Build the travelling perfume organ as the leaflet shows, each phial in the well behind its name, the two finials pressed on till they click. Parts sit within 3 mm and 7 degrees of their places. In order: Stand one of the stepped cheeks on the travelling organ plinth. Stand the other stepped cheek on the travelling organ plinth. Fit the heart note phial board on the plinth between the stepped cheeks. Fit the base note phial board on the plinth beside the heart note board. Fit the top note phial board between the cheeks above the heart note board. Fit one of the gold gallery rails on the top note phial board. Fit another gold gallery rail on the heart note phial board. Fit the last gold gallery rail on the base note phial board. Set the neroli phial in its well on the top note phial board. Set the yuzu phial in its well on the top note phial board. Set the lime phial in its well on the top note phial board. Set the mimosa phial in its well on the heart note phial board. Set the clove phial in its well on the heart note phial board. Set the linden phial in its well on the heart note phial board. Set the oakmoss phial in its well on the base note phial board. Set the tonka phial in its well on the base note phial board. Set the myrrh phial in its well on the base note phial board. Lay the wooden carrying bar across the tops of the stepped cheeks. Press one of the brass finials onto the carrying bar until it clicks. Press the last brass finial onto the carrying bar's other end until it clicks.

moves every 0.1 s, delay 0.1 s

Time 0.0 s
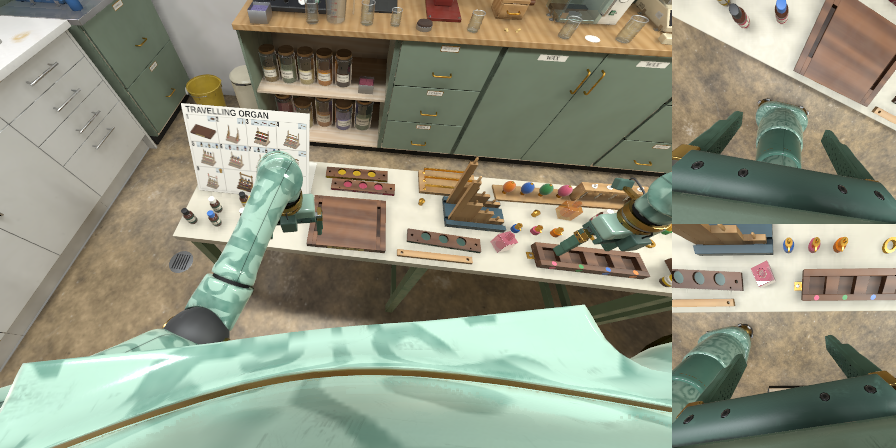C559 R646645319500600499600500509110e629567252 L474646333500600500600500509110e448605266 E494560

hold
R500499500 L500499500
Re502501499 Le503505500
Re503502498 Le505508500
L500501499
Re502500499 Le503504500
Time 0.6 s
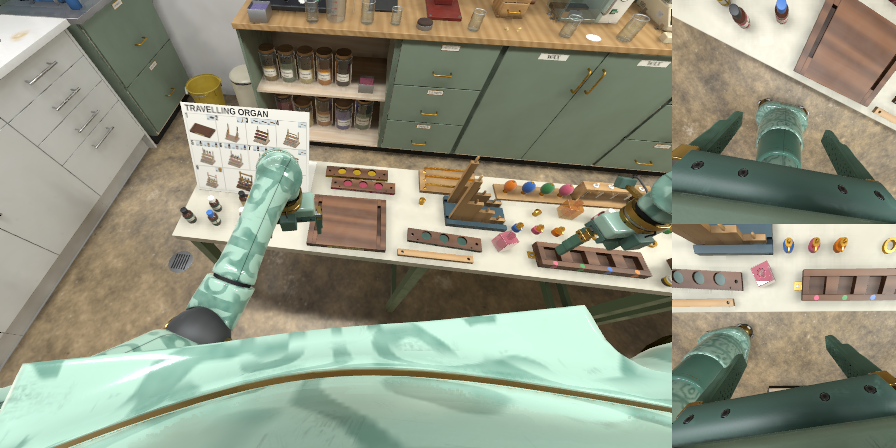C559 R646643318501600499600499509110e630566252 L474644333500600500600500509110e449605266 E494560

hold
hold
hold
hold
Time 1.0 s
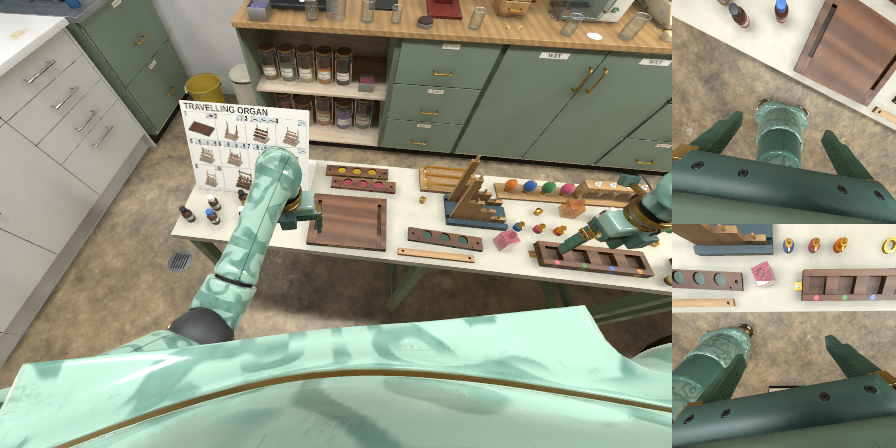C559 R646641318501600499600500509110e631565251 L475643332500600500600500509110e450605266 E494560

L499499500
hold
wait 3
Le494500502
L500500500e479499509
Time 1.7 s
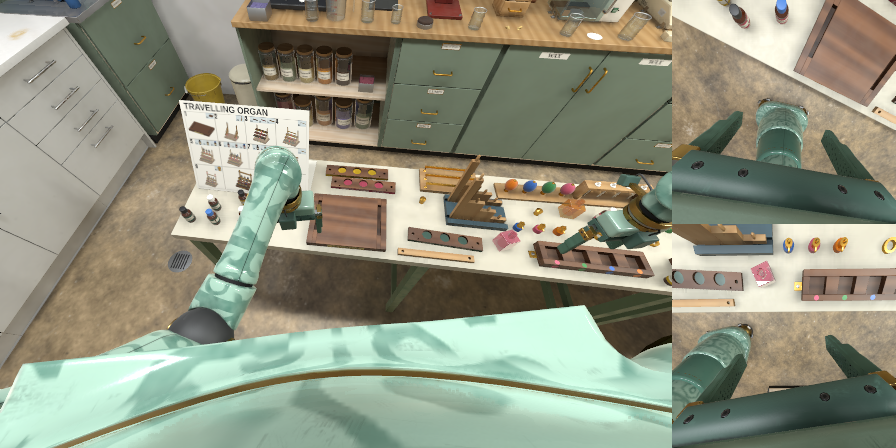C559 R646642318500600499600500509110e631565252 L474643333500600500600500509110e450605266 E494560

Le465496515
Le460491519
Le460486522
R500500499 Le461481523
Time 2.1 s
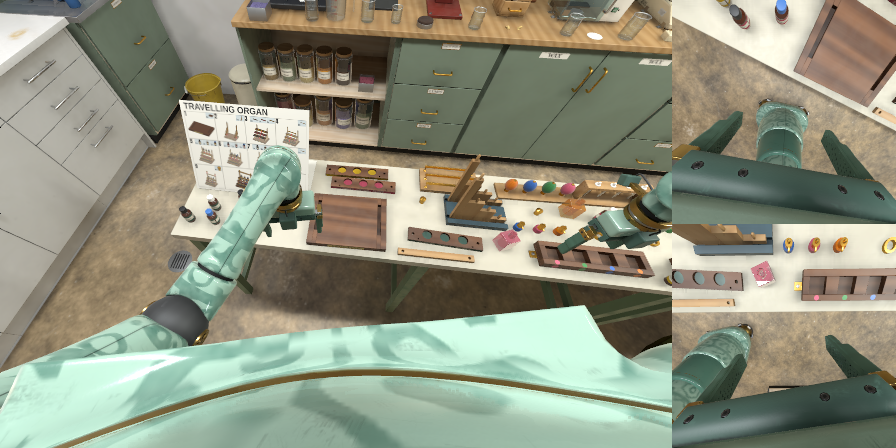C559 R646641318500600499600500509110e631565251 L475643333500600501600500509110e437603272 E494560

Le464477524
Le468474525
Le473472525
Le477469525
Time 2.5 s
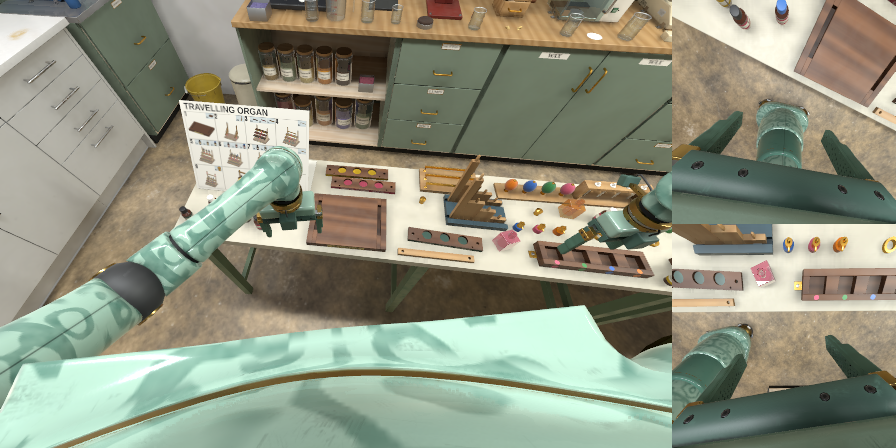C559 R646642318500600499600500509110e631565251 L475643333499600501600500509110e423594282 E494560

Le481467524
Le485465523
L500499500e490464523
Le494464522
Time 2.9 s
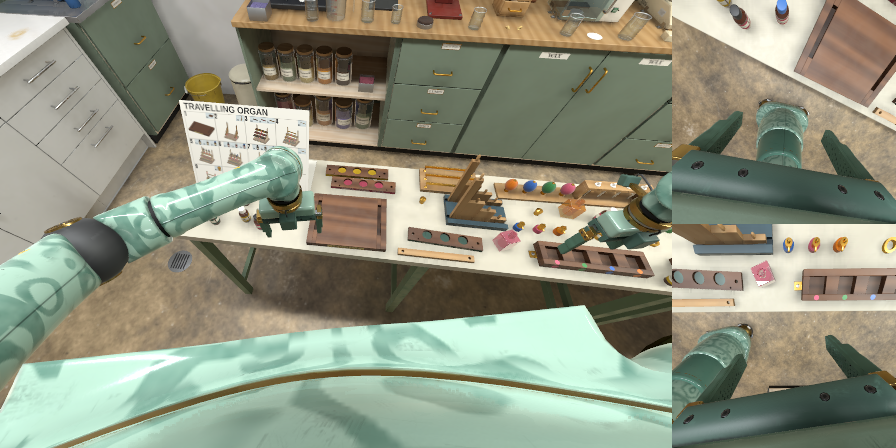C559 R646642318501600499600500509110e631565251 L475643332500600501600500509110e415580292 E494560

Le497463520
Le502464519
Le502475512
hold
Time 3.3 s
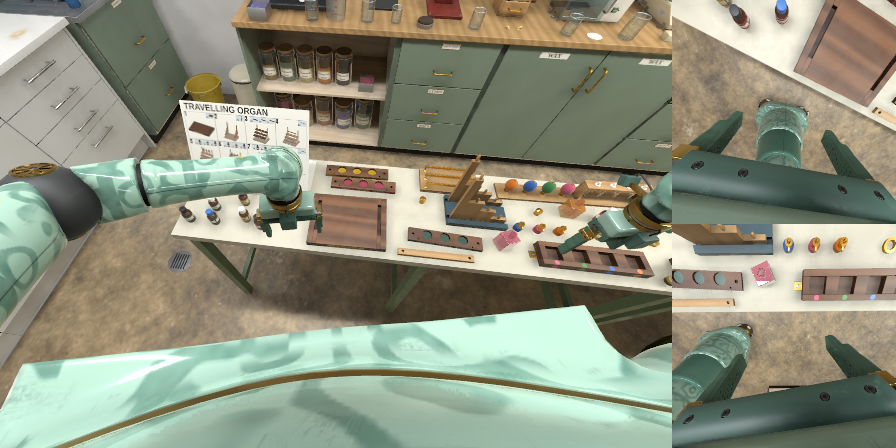C559 R646642318501600499600500509110e631565251 L475643333500600501600500509110e414564301 E494560

hold
hold
hold
hold
Re501500500 L499499500e498501501
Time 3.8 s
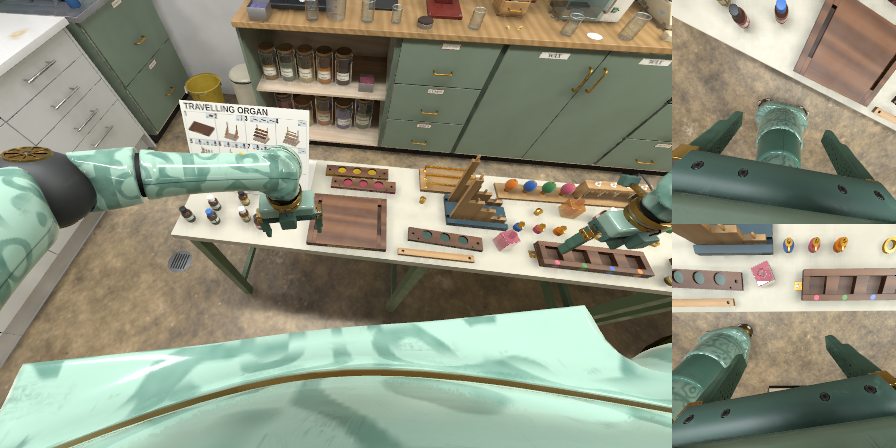C559 R646641318500600499600500509110e631565251 L475643333500600500600500509110e414562302 E494560

Le498502501
Re503501499 Le498502502
Re503501499 Le498502502
R500499500e503502498 Le497504502
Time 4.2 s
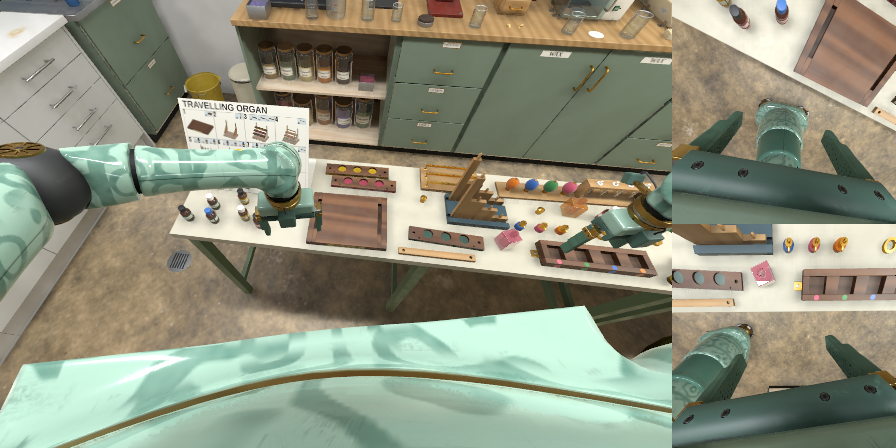C559 R646639318501600499600500509110e632562251 L474640332500600500600500509110e413560303 E494560

R500498500e504502498 Le497505502
Re504502498 Le497505503
R500499499e504502498 Le497505503
Re504504498 Le497506503
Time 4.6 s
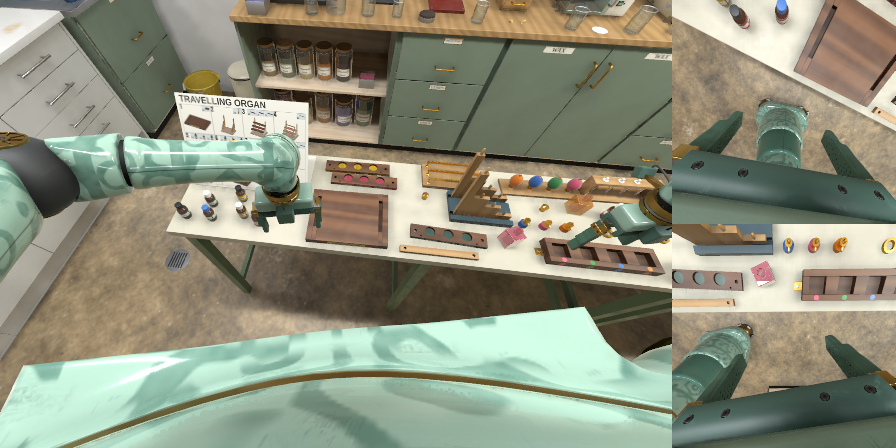C559 R646634318501600499600499509110e633558250 L474635332500600500600500509110e412557303 E494560

Re503506498 L500499500e496506504
Re503508497 L500499499e496506504
Re502512497 Le496507504
Re501515496 L500499500e496507504
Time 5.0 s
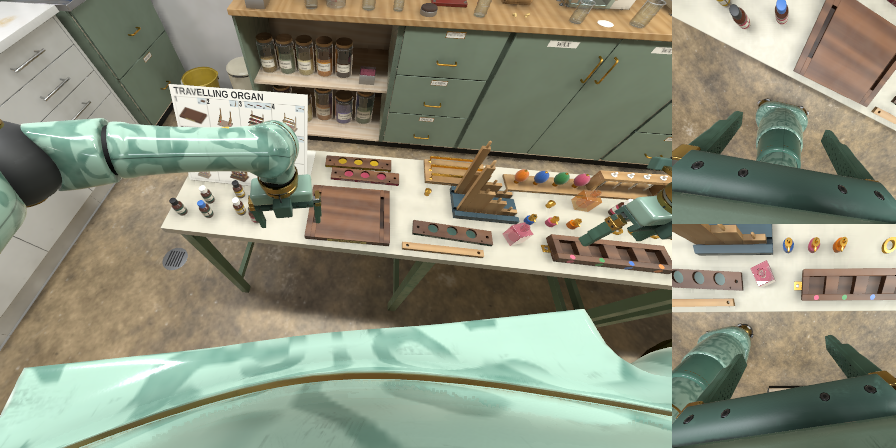C559 R646626316501600499600499509110e635553247 L475627330500600500600500509110e410552303 E494560

R500499499e501517496 Le496507504
Re501518497 Le497507504
Re500519498 Le497507504
Re500518498 Le497507504
